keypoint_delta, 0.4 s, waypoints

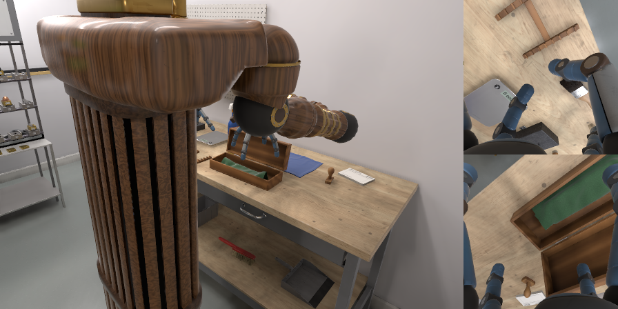R 122 535 1304, 0 100 0, 50 0 87, 195, tips 0 -112 178, 110 0 179, 0 109 179, -110 0 179. L -209 550 1628, 0 100 0, -50 0 -87, 38, tips 0 29 179, 146 0 158, 0 -29 179, -145 0 159. Base. Camera 724, 1 40 92, 100 -3 0

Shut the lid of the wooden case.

R504478522566500499436499500t500517500i484500499m500485499r516500499 L500500500498500496502500504t500500500i500500500m500500500r498500499 B500500500
